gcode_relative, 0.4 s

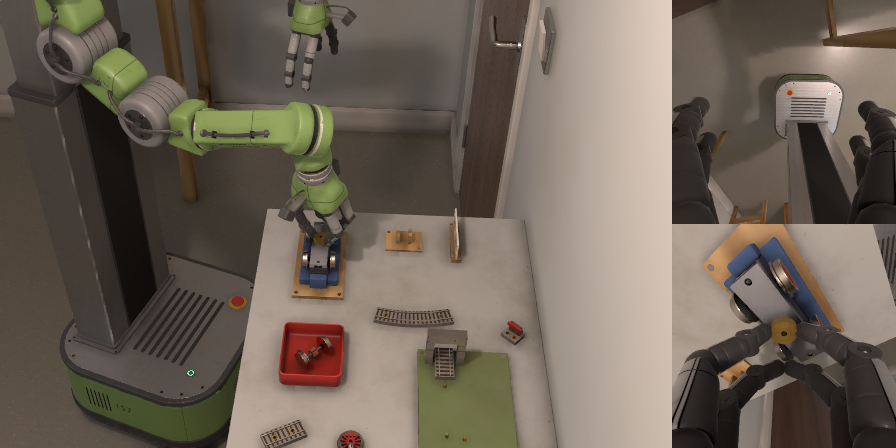R 533 -195 78, 5 19 -98, -96 27 0, 18, tips 18 -17 147, 18 18 147, -18 7 143, -18 -7 143. L 350 169 160, 0 0 -100, 0 -100 0, 126, tips 18 74 147, 18 -74 147, -18 -74 147, -18 74 147. Base. Camera 982 -1266 1148, -28 69 -67, 93 38 1

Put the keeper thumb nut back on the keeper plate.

T1 G91 G1 X8.8 Y-9.4 Z-0.1 A0.0 B0.0 C-48.5 S3.7
